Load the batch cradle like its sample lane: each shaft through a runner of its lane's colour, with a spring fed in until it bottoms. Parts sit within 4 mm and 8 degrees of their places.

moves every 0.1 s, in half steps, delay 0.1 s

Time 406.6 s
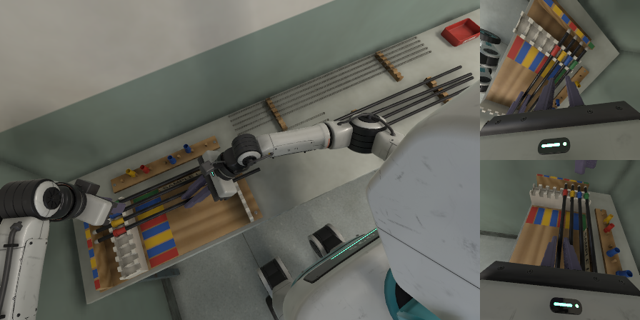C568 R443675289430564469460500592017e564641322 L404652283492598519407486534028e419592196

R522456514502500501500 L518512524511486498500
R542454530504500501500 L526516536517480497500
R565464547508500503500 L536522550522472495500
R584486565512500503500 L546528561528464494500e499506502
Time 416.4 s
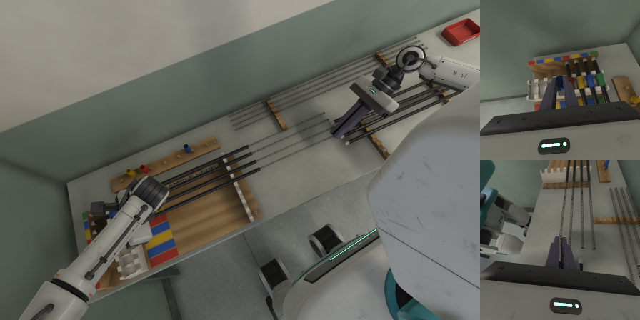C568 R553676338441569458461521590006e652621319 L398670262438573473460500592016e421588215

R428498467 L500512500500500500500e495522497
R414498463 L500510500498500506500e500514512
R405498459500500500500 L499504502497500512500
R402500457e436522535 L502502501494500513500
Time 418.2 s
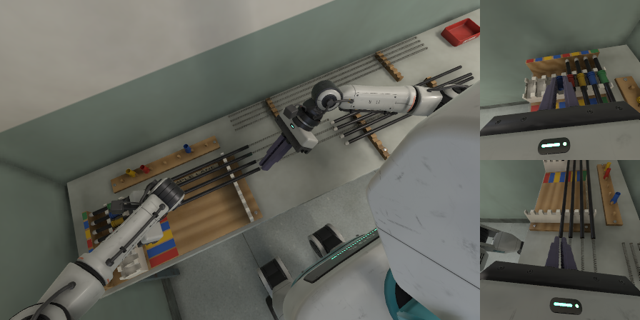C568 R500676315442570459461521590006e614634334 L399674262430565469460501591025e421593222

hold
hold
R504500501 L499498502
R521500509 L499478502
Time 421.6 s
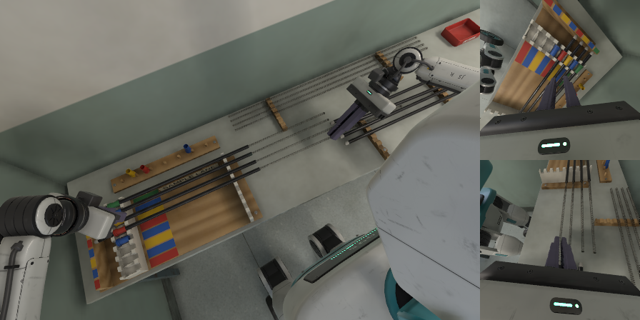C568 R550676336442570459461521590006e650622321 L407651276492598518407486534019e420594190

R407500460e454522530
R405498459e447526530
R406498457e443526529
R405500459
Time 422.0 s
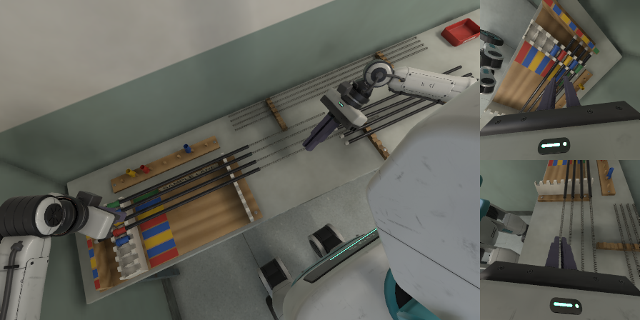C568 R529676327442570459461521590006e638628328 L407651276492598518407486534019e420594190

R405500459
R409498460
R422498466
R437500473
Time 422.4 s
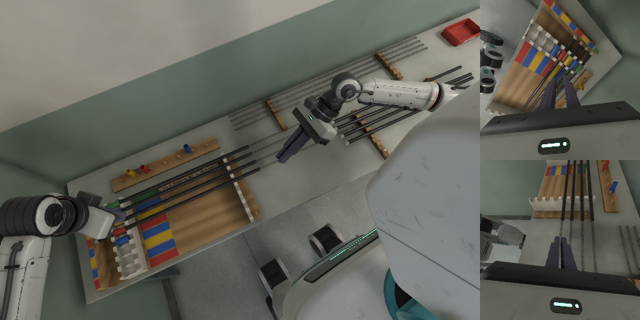C568 R509676318442570459461521590006e622633333 L407651276492598518407486534019e420594190

R454500482
R470500487
R481500492
R487500494
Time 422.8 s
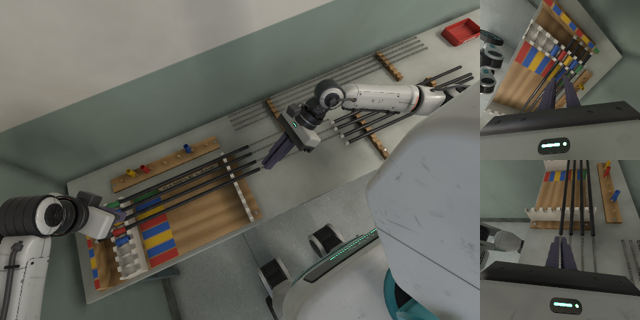C568 R501676315442570459461521590006e615634334 L407651276492598518407486535019e420594190

R492500497
hold
hold
R497500498500500500511
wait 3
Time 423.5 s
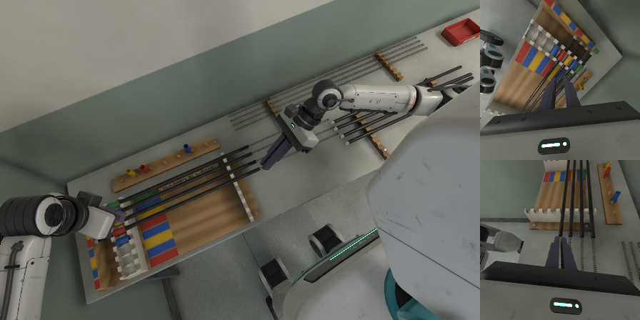C568 R501676315442570459461521590006e614634334 L407651276492598518407486534019e420594190

hold
R498500499
R502496501 L500500500
R510484507
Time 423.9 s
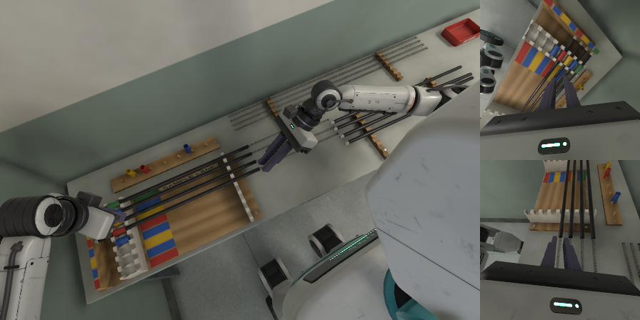C568 R500676315442570459461521590017e614634334 L407651276492598518407486534019e420594190

R522468517
R542460527502500501500
R562462533502500504500
R584476536504500505500
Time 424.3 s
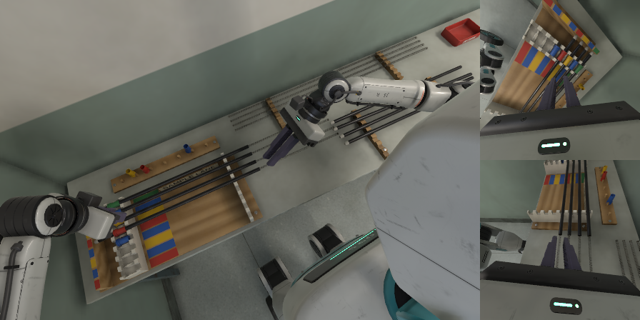C568 R507669319441570459461520590017e623630334 L406652276492598518407486534019e420594190

R605492538506500506500
R613498539507500504500
R613498539507498504500
R611498539506498506500
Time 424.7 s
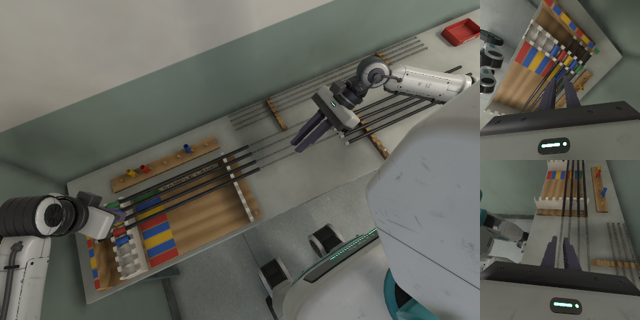C568 R531666328438569463461513591017e645623324 L407651276492598518407486535019e420594190

R612498540507500507500
R612498540508500505500
R612500540507498504500
R611504539507498504500
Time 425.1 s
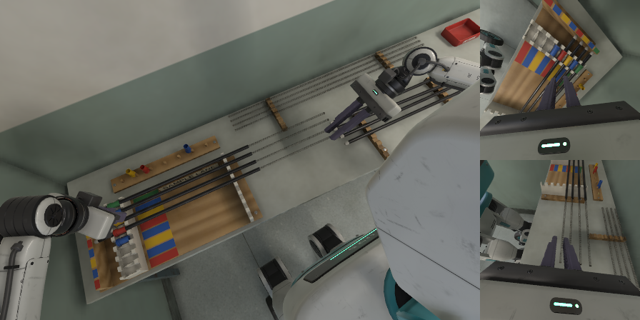C568 R556666337435568467460506592017e660612312 L407651276492598518407486535019e420594190

R611506539507500504500
R612510537506500506500
R612514537506498506500
R612518537507498504500
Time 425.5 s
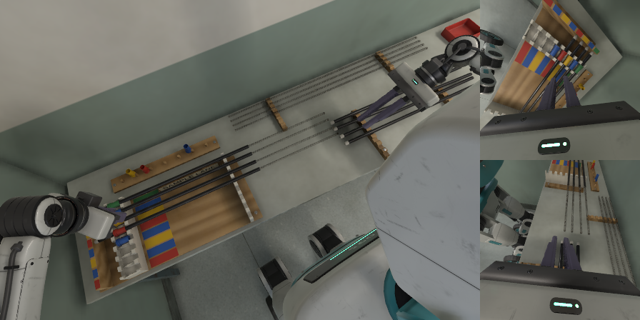C568 R581667345431566470460500592017e666602304 L406651276492598518407486534019e420594190

R612520537507498504500
R612522537507500504500
R610526536507500504500
R606526536507498504500
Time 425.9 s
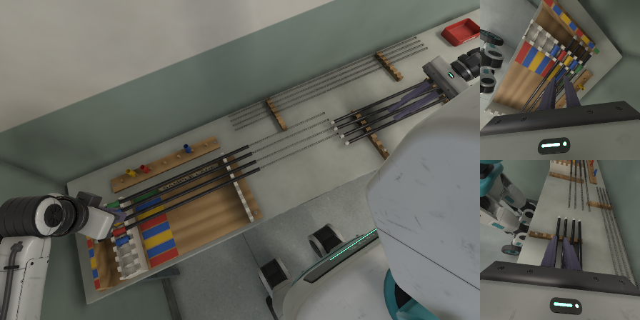C568 R606672354429565474460493592017e667602303 L406651276492598518407486534019e420594190

R598524533507498504500
R582520528506500502500
R565518521504500501500
R543512514
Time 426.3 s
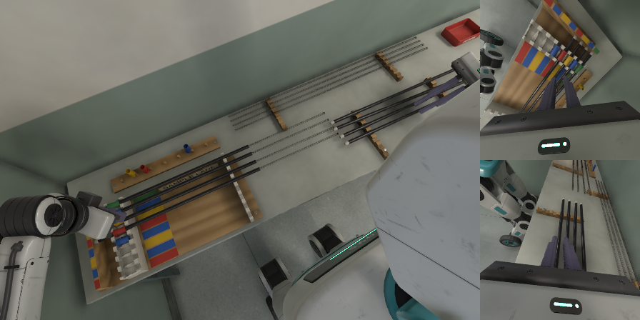C568 R627676361426564477461488591017e664609307 L407651276492598518407486534019e420594190

R525508509
R511504505
R502502501500500500500
hold
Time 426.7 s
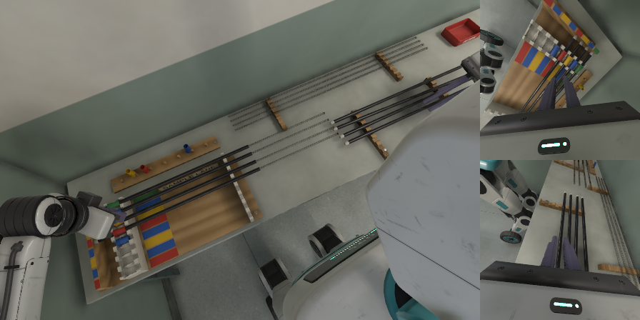C568 R632677363426564477460487591017e663612309 L406651276492598518407486534019e420594190

hold
hold
R497514505
R493526507
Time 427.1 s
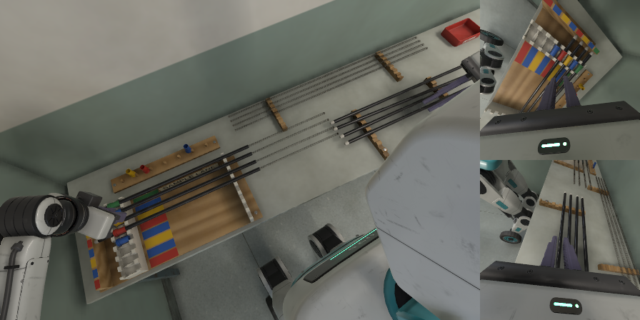C568 R632679363426564477460487591017e662613310 L406651276492598518407486534019e420594190

R492530504
R498528503501500498500
R498524503e492508512
R498520503
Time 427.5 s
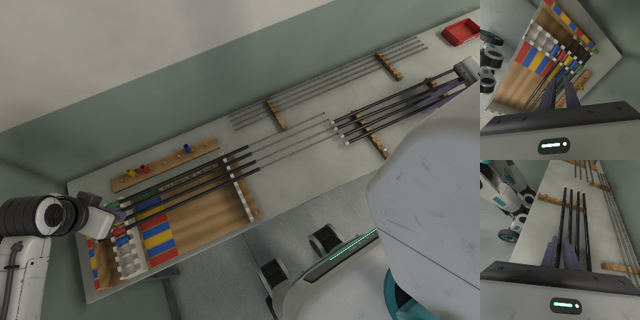C568 R630685364427564477460487591017e660616312 L407651276492598518407486535019e420594190

R499510502
hold
hold
hold
R500500500500500500483
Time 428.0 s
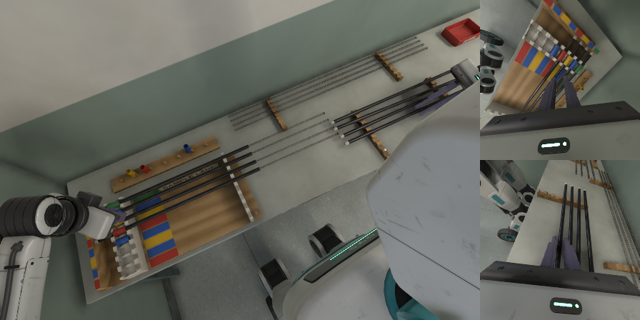C568 R630686364427564477460487591017e660616312 L407651276492598518407486534019e420594190

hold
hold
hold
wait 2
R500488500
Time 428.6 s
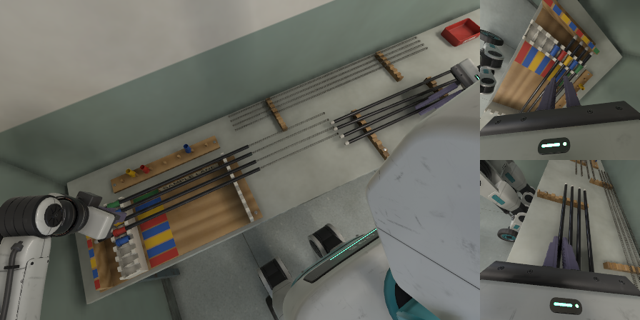C568 R630686364427564477460487591011e660616312 L406651276492598518407486534019e420594190

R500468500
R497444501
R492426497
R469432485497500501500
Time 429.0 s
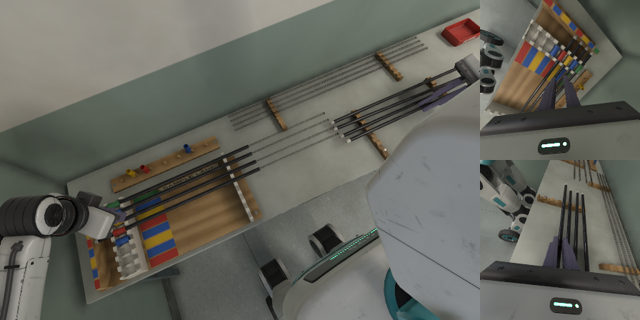C568 R630677364427564477460487591012e663610309 L406651276492598518407486534019e420594190

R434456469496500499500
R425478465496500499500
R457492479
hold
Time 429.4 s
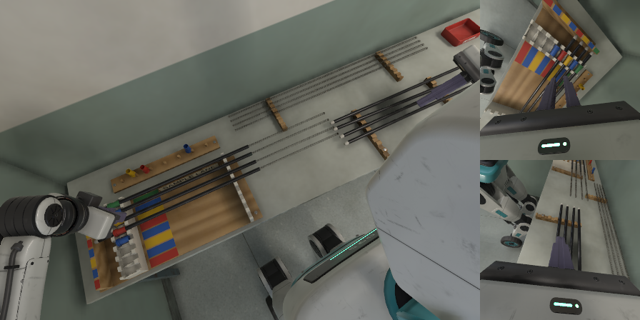C568 R617668358428564475460490591000e667602303 L406652276492598518407486534019e420594190

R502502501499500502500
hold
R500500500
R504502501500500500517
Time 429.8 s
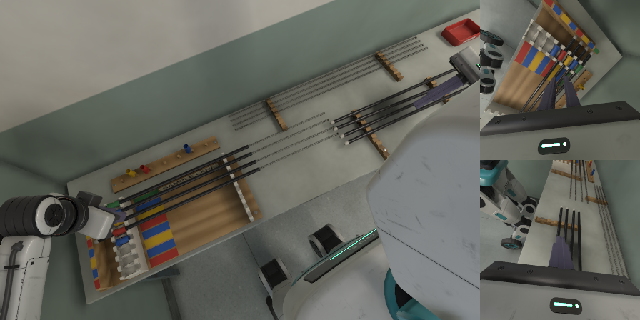C568 R617669358427564475460490591000e667602303 L406651276492598518407486535019e420594190

R518512505
R536522511502500501500
R550532518503500502500
R556536520504500501500
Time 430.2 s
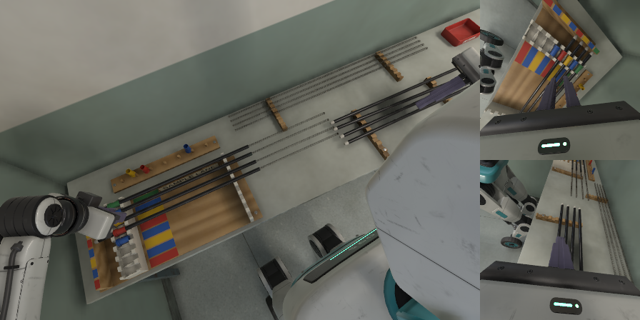C568 R623672360427564476460489591012e665606306 L406651276492598518407486534019e420594190

R542528516
R525518509502500501500
R511508505
R504502501
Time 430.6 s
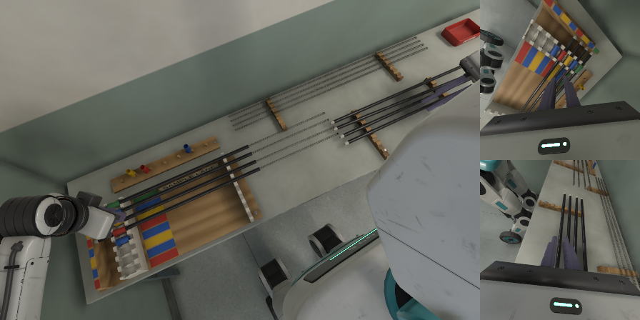C568 R631677362426563477460487591017e663611309 L406651276492598518407486534019e420594190

hold
hold
hold
R499512504
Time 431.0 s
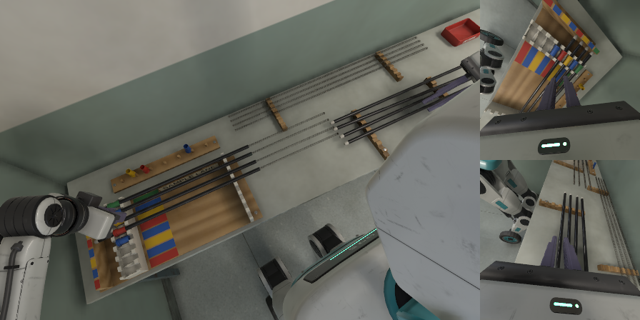C568 R631677362426563477460487591017e663611309 L406651276492598518407486534019e420594190

R497526508501500498500
R497532508
R499530504
R499524502
